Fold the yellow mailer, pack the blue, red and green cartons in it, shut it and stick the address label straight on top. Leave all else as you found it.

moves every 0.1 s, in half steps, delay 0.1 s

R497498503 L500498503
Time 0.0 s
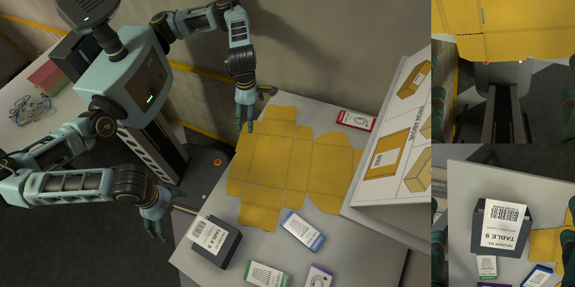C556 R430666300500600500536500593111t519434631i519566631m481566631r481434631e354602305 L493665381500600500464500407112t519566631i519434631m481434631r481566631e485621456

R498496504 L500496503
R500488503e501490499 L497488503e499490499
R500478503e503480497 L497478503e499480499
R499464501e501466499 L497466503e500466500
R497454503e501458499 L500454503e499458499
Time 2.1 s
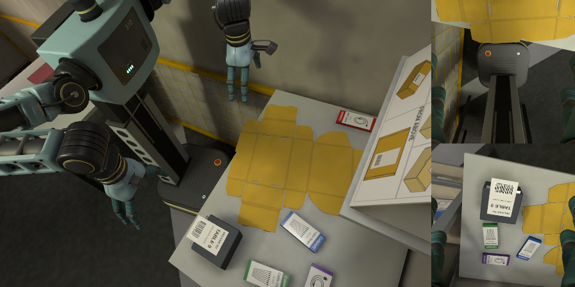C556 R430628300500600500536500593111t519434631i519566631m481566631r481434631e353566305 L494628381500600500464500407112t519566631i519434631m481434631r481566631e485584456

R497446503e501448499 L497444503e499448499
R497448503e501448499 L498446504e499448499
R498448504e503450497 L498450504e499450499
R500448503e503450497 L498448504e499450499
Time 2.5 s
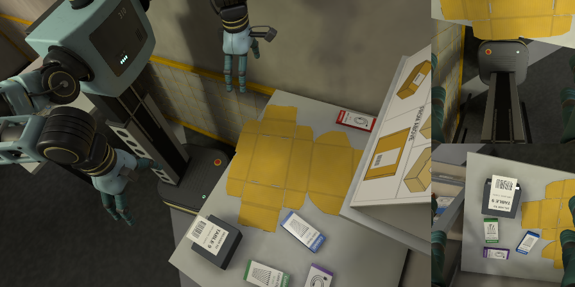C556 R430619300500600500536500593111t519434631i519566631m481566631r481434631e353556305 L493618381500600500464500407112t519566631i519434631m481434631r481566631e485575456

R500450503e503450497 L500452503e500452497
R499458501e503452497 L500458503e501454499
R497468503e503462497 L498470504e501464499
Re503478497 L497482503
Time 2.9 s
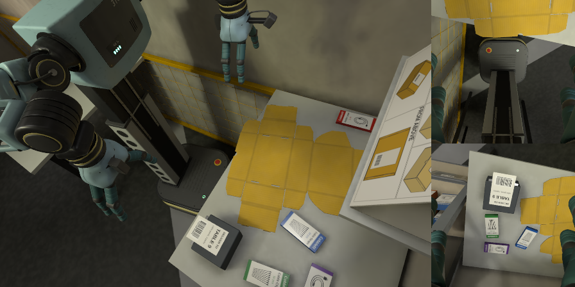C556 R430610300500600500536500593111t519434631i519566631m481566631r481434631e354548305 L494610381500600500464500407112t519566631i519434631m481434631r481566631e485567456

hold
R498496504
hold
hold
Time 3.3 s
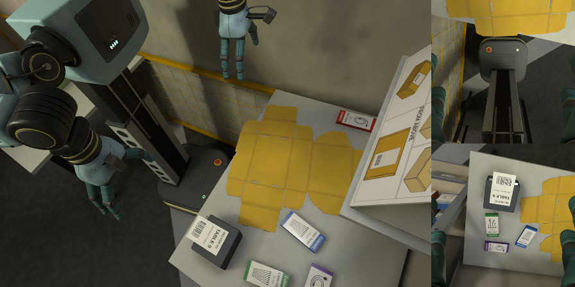C556 R430609300500600500536500593111t519434631i519566631m481566631r481434631e354545305 L493608380500600500464500407112t519566631i519434631m481434631r481566631e485564456

L498498504
hold
R500500506501498499500
R509508516509494492500e502508496
R526520536521488484500e504518489
R545532559536482471500e502530485
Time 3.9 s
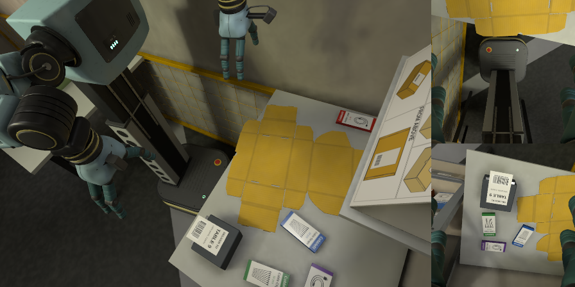C556 R431609302502600503534496594111t519434631i519566631m481566631r481434631e353545305 L493608381500600500464500407112t519566631i519434631m481434631r481566631e485564456

R564538582549476456500e500546479
R586536600559474440500e500560476
R605524613564480425500e503572473
R621508612566490412500e506582473
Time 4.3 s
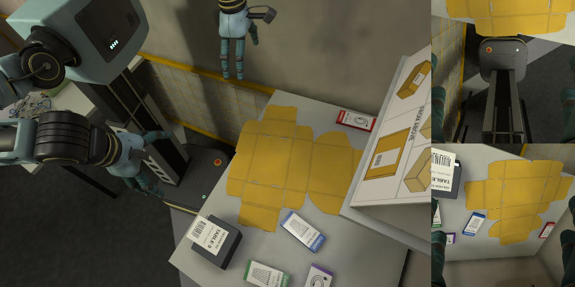C556 R443616316525591533515462591111t519434631i519566631m481566631r481434631e354552302 L493608381500600500464500407112t519566631i519434631m481434631r481566631e485564456

R630494599564506406500e512594474
R633490572555526406500
R628502542543546419500
R614534517529564439500
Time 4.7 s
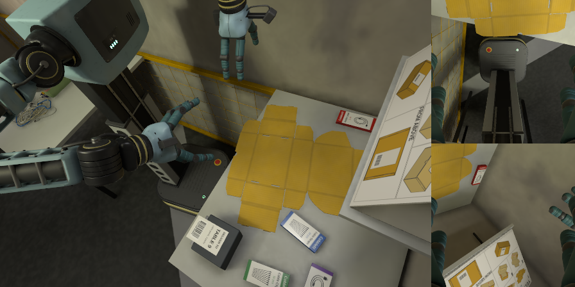C556 R467615332566548558488431571111t519434631i519566631m481566631r481434631e355567297 L493608381500600500464500407112t519566631i519434631m481434631r481566631e485564456

R591578503515574468500
R559626504500574500500e548604500
R521666521488564529500e553600506 L498498504
R476698548477544558500e556592512
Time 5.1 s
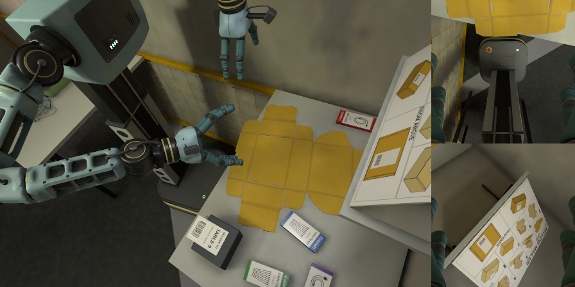C556 R483628332591530528504426567111t519434631i519566631m481566631r481434631e362585296 L493608381500600500464500407112t519566631i519434631m481434631r481566631e485564456

R433708575470522578500
R401694596465500587500
R379666605465482587500
R371630601470470580500
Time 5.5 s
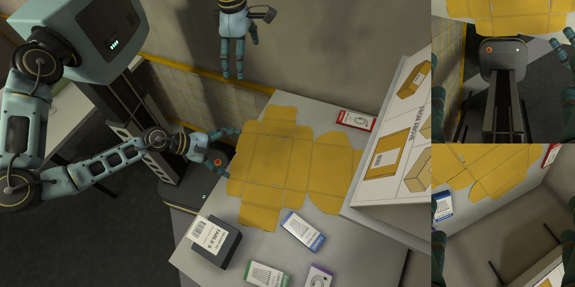C556 R472664344572569508540449576111t519434631i519566631m481566631r481434631e371600298 L493608381500600500464500407112t519566631i519434631m481434631r481566631e485564456

R377596587476466572500
R394566570482466558500
R421540549487472543500
R453520528493482525500
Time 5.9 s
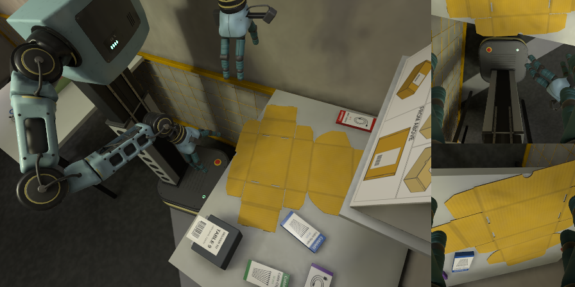C556 R451681358538592507539478589111t519434631i519566631m481566631r481434631e379608302 L493608381500600500464500407112t519566631i519434631m481434631r481566631e485564456

R479508513
R494502505
hold
hold
hold
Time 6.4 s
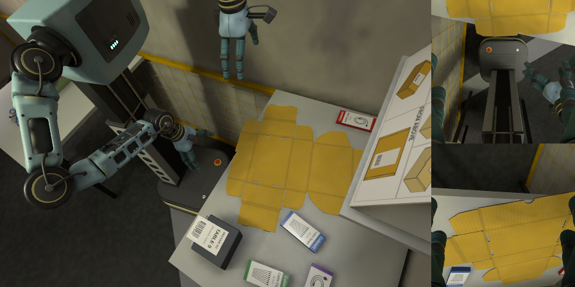C556 R447683360530595507535482592111t519434631i519566631m481566631r481434631e381609303 L493608381500600500464500407112t519566631i519434631m481434631r481566631e485564456

hold
hold
R498496504
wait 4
L496502501499500501500
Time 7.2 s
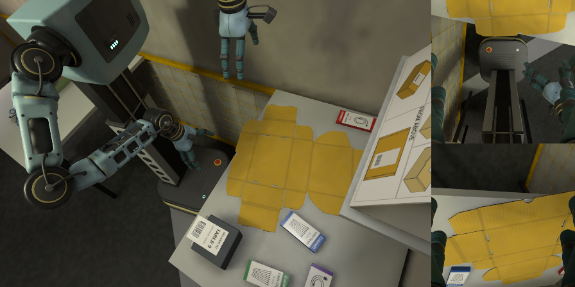C556 R447683361530595507535482592111t519434631i519566631m481566631r481434631e381609303 L493608381500600500464500407112t519566631i519434631m481434631r481566631e485564456

L488510492493502507500
L474522477484506512500
L459536459473510521500
L441546440461512529500
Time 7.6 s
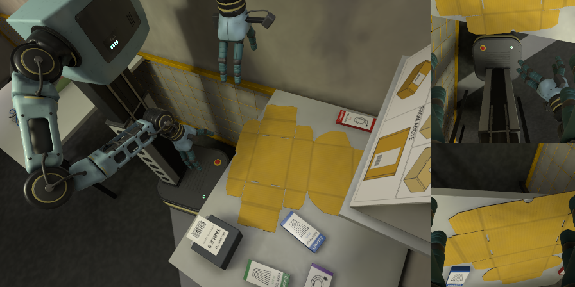C556 R447683361530595507535482592111t519434631i519566631m481566631r481434631e381609303 L491610378495600495462493408112t519566631i519434631m481434631r481566631e485566456

L424550426449512539500
L409544412438510547500
L399530407429504555500
L400510405418494562500
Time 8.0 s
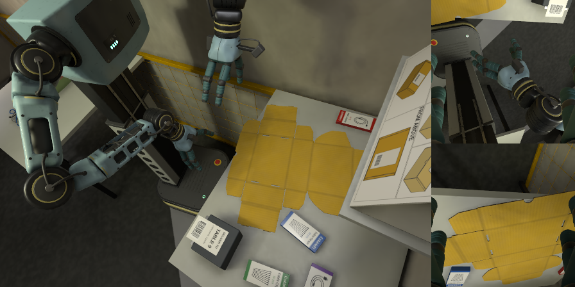C556 R447683361530595507535482592111t519434631i519566631m481566631r481434631e381609303 L477619364472590467462458418112t519566631i519434631m481434631r481566631e486577457

L409486407411482565500
L431464416406468572500
L463444434406452578500e443644545
L500438457413436585500e427644551
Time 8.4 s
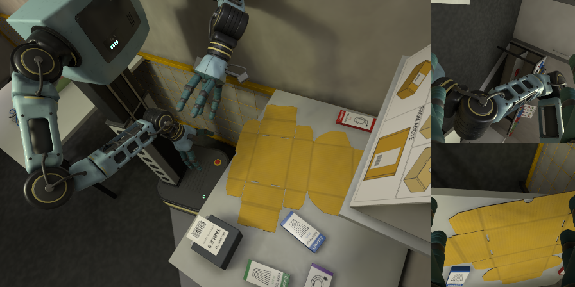C556 R447683361530595507535482592111t519434631i519566631m481566631r481434631e381609303 L462615346450546427495414449112t519566631i519434631m481434631r481566631e483599461

L543444486421420592500e410638555
L587468519433406599500e392632559
L625506557448392605500
L653552597464384610500e362606561
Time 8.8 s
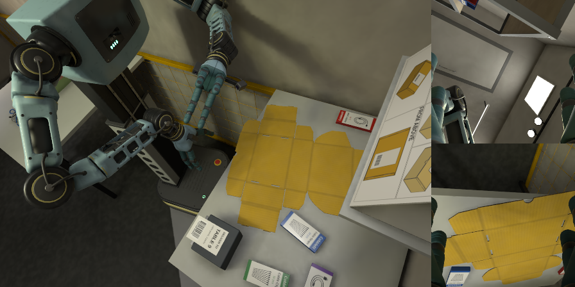C556 R447682361530595507535482592111t519434631i519566631m481566631r481434631e381609303 L471605343485486402556417503112t519566631i519434631m481434631r481566631e470622471

L663598636480378614500e354590555
L657642671496380619500e351572546
L626682696512386623500e357552538
L575710706525400628500e364536530
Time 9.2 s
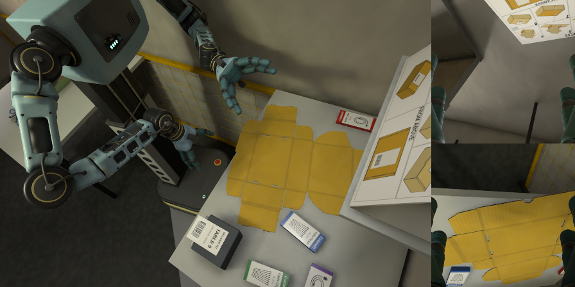C556 R447683361530595507535482592111t519434631i519566631m481566631r481434631e381609303 L501622367560492421574468559112t519566631i519434631m481434631r481566631e447637481

L512720703532418627500e373524522
L453710688533438625500e381514517
L405684667532458618500e394504513
L377648641529474608500e407498510
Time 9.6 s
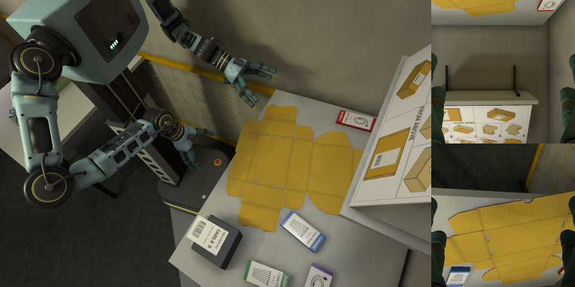C556 R447683361530595507535482592111t519434631i519566631m481566631r481434631e381609303 L503660401571556458550502587112t519566631i519434631m481434631r481566631e425642487

L367612615524486594500e422494508
R499500501 L374578590519492579500e437492505
L394550567513498563500e452492503
L419530548509500546500e467494502
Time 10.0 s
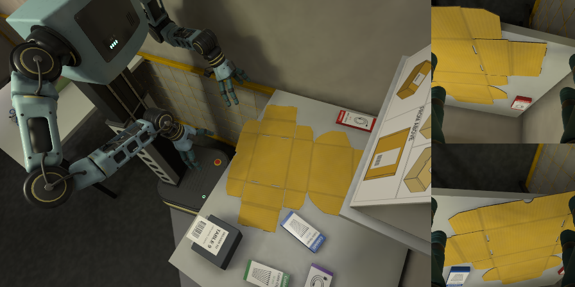C556 R447683361530595507535482592111t519434631i519566631m481566631r481434631e381609303 L481680421534590473538514592112t519566631i519434631m481434631r481566631e410641490

L449516529504502529500e482496500
hold
hold
hold
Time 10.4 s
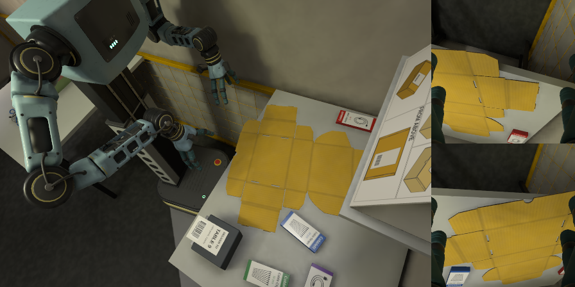C556 R447683361530595507535482592111t519434631i519566631m481566631r481434631e381609303 L472683426518595475536518592112t519566631i519434631m481434631r481566631e406640491

hold
hold
L497498503
hold
hold
